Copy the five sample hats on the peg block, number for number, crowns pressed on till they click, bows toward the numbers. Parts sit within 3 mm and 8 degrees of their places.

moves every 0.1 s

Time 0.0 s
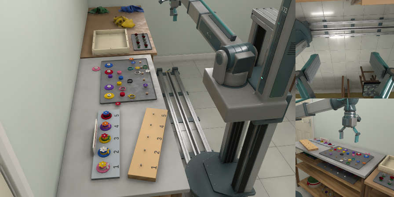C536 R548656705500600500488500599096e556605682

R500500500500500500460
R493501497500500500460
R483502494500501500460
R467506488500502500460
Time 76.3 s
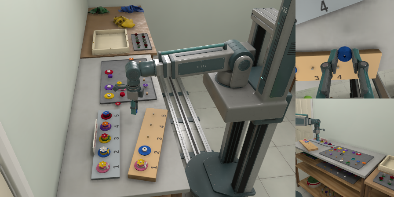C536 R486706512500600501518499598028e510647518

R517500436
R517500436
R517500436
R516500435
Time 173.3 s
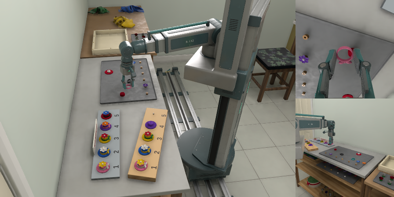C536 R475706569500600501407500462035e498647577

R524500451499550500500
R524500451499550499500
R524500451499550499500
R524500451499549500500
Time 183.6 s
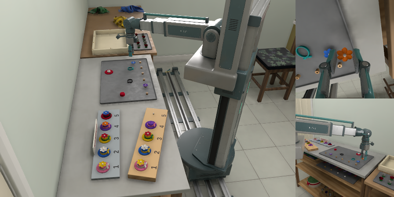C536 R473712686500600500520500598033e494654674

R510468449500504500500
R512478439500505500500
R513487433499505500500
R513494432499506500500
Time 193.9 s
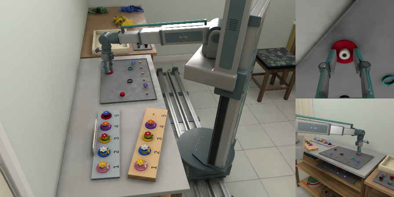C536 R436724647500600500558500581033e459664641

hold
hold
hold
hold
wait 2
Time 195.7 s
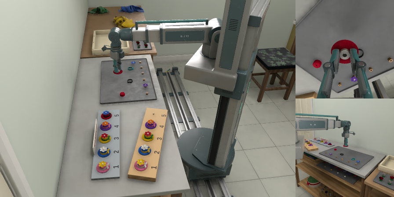C536 R457704611500600500546500589022e481646612

R536500442499493499500
R536500442500494499500
R536500442500494499500
R536500442499494500500
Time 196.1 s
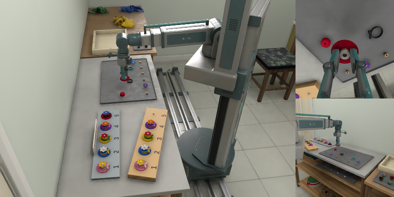C536 R469704591500600501539499592022e493646595

R536500442499494500500
R536500442499494500500
R536500442499494500500
R536500442499494500500
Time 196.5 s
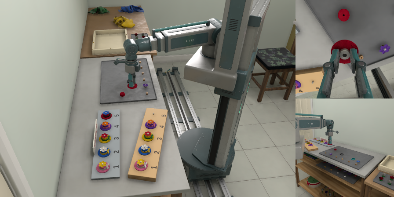C536 R482704570500600501532500595022e504645579

R536500442499494500500
R536501442499493499500
R536501442499493499500
R535500442499494499500
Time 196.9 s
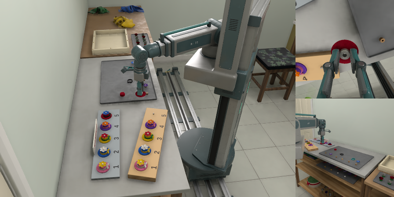C536 R494704550500600500524500597022e515646563

R534500444500495500500
R531500448500495500500
R526500458
R520500468499497499500
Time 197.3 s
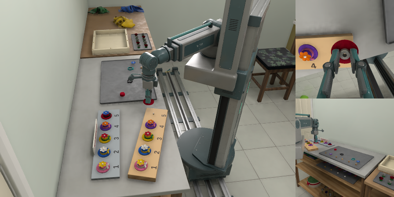C536 R504704533499600501519499598022e524645548

R511500481
hold
R501500497
hold
hold
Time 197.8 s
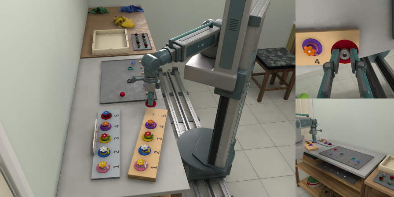C536 R506704529500600500518500598022e526645545

R504508496
R508516492
R511522489
R509522491
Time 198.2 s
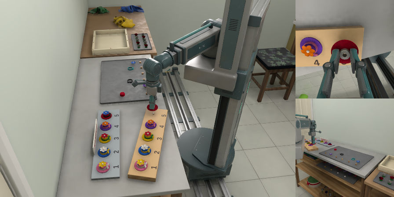C536 R509709527500600500518500598022e527649543

R506522494
R503520498
R501517500
R500512500
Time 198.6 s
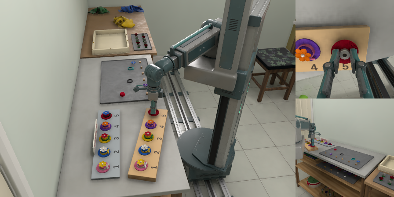C536 R510716526500600500518500598022e528655542

R499510500
R500508500
R500507500
R500505500
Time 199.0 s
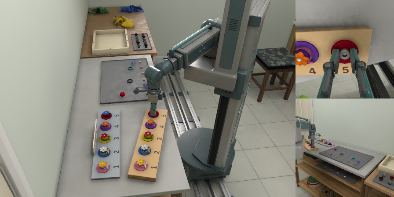C536 R510719526500600500518500598022e528657542

hold
hold
R500501500500500500510
hold
hold
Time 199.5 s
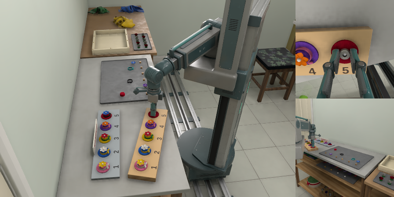C536 R510719526500600500518500598022e528657542

hold
hold
hold
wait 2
R500490500
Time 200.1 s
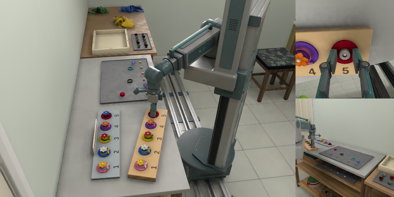C536 R510719526500600500518500598032e528658542

R498479502
R490472511
R479473523500500500510
R467479536
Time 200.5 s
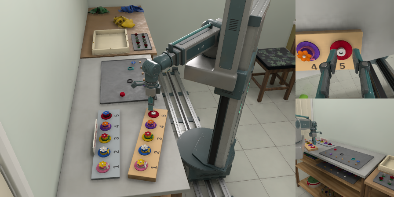C536 R506710530500600500518500598035e526651545

R460486545
R456492550
R455497551
R454502551
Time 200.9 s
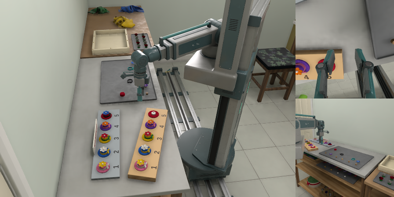C536 R491707547501600499518501598042e514648558

R454505551
R454511551
R455515550
R458517547
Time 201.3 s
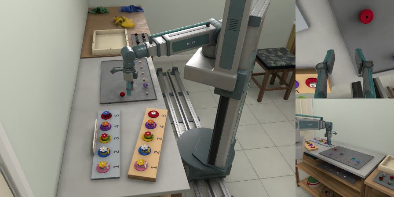C536 R475711565501600499518501598042e500651571

R461516543
R468511536
R475507528
R485503517
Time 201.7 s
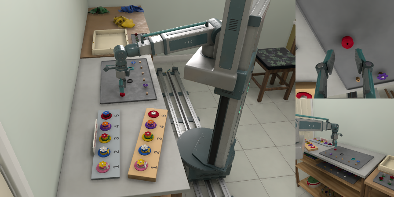C536 R465715578500600499518501598042e490654582

R493501508
hold
hold
hold
R500510500
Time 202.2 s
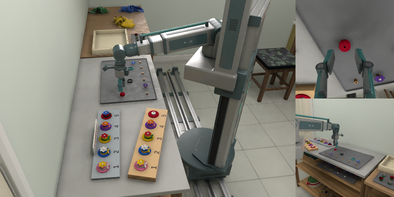C536 R464715579500600500518500598042e488655583

R500520500
R500526500
R500523500
R501517500
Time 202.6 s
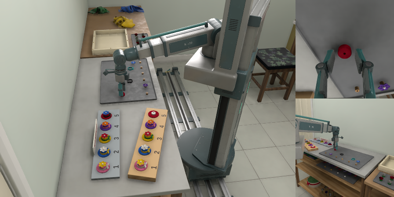C536 R464723579500600500518500598042e488661583

R500510500
R500505500
hold
hold
R500500500500500500460
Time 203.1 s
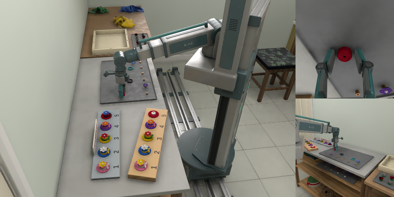C536 R464725579500600500518500598042e488663583

R500500500500500500460
R500500500500500500460
R500500500500500500463
hold
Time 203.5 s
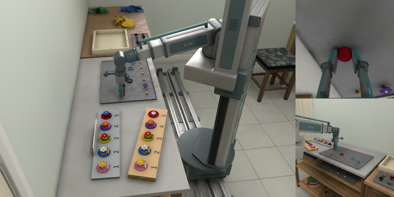C536 R464725579500600500518500598029e488663583

hold
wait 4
R500489500
R501478499
R505467494
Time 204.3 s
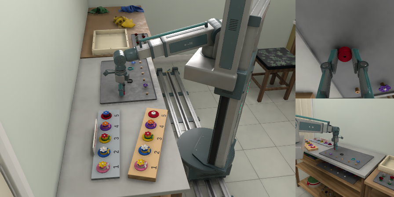C536 R464722579500600500518500598028e488660583

R512463487
R521465476
R530469467
R536478460
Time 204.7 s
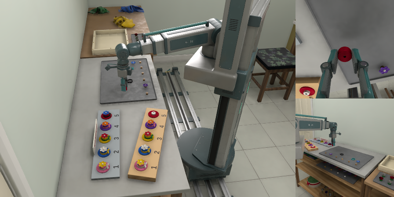C536 R470710572500600500518500598028e494650578

R539486457
R540493455
R541497454
R541500454
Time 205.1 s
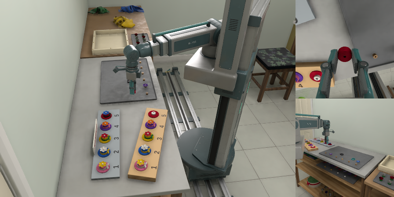C536 R483706556500600500518500598028e506647565

R541500454
R541500455
R541500455
R539500457
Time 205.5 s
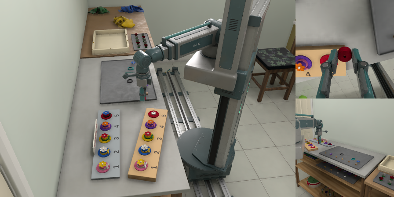C536 R497706540500600500518500598028e519647553

R536501460
R530500466
R523500474
R513500484
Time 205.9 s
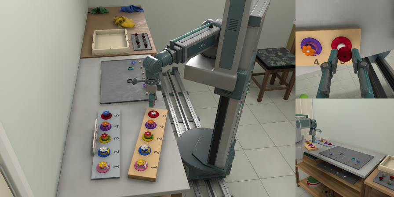C536 R508706528500600500518500598028e528647543

hold
hold
R500500500
hold
R500502500
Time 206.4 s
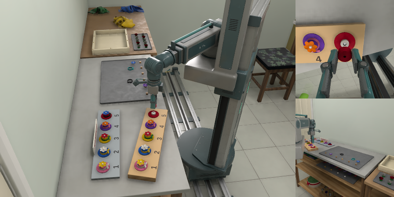C536 R510706526500600500518500598028e529647542

R500511500
R500521500
R500525500
R500523500
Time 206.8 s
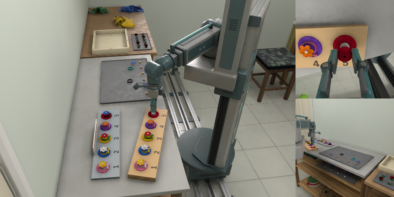C536 R510713526500600500518500598028e529652542

R500517500
R500513500
R500510500
R500510500
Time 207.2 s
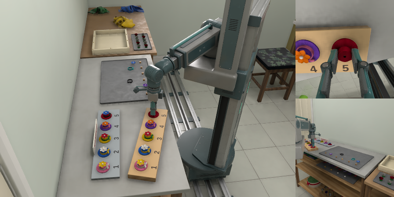C536 R510717526500600500518500598028e528656542

R500509501
R500508500
R500507500
hold
hold
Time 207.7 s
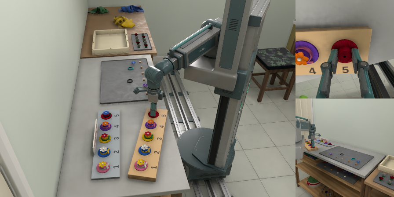C536 R510718526500600500518500598028e528657542

R500502500
R500498500
R500497500
hold
hold
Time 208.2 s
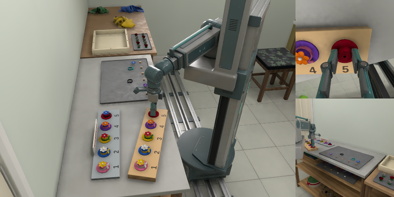C536 R510718526500600500518500598028e528657542

R500499500
hold
hold
R500502500
R500504500500500500510
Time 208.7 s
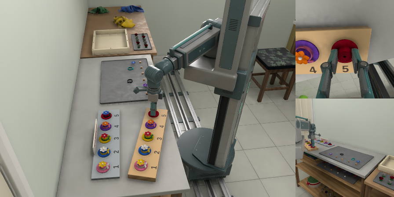C536 R510718526500600500518500598028e528656542

hold
hold
hold
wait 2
R500490500
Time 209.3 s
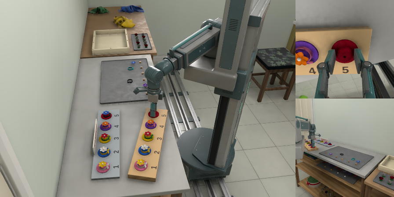C536 R510719526500600500518500598038e528657542

R499479502500501500500
R494473513500505500500
R488475527500510500509
R479481541500518500500
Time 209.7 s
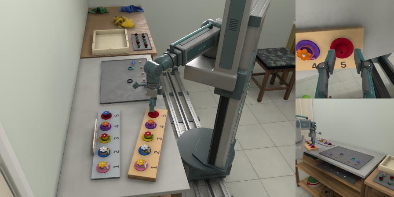C536 R508711529500600500523500597038e527651545

R472487549500524500500
R468493553501528500500
R467497555501529500500
R469500556501529500500
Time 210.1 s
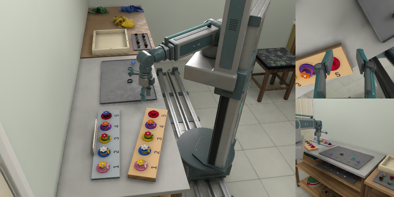C536 R498707547500600500551500586047e520648560

R471500558501529500500
R475500559501529500500
R477500560501529501500
R481502561501529501500
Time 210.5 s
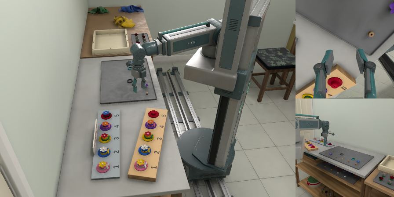C536 R489707568501600499577500563047e513648576

R483503562501529501500
R485507562501529500500
R485511561501529500500
R482515560501529500500
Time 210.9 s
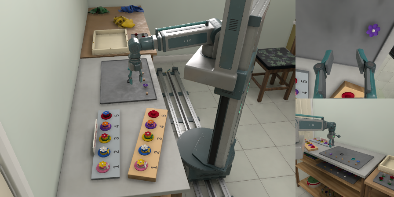C536 R484709589500600499594500533047e508650592

R479516558501529500500
R478515555501526500500
R479513551501523500500
R482509543501517501500
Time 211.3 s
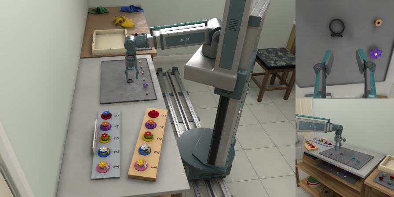C536 R477714609501600499600499501047e502654608

R486505533501512501500
R492502520500507501500
R496500509500503500500
R499500502
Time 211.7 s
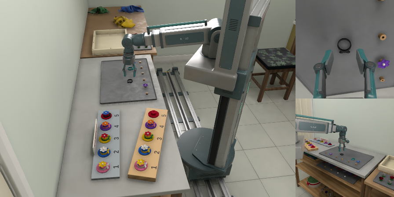C536 R474716617500600499599500490047e498655615

hold
hold
R500510500
R500520500
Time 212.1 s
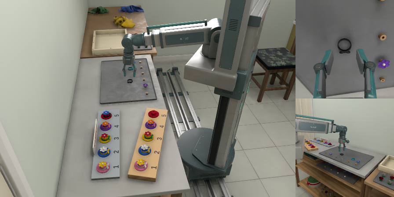C536 R474716617500600500599500490047e498655615

R500526500
R500524500
R500517500
R500510500
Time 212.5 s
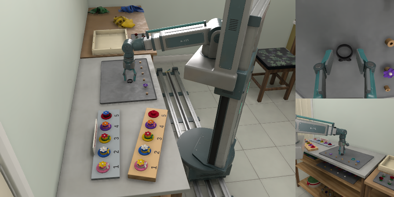C536 R474724617500600500599500490048e498662615

hold
R500502500
hold
R500500500500500500460
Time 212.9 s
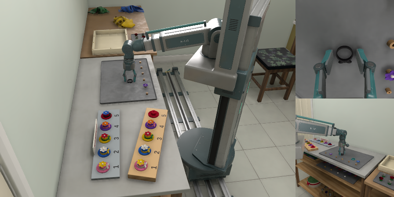C536 R474726617500600500599500490048e498663615

R500500500500500500460
R500500500500500500460
R500500500500500500460
hold
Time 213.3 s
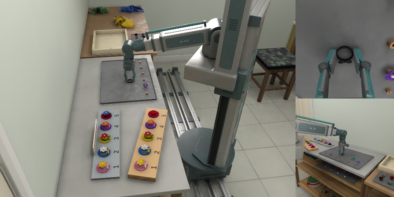C536 R474726617500600500599500490035e498663615

hold
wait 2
R500490500
R501478498
R503466492500495500500
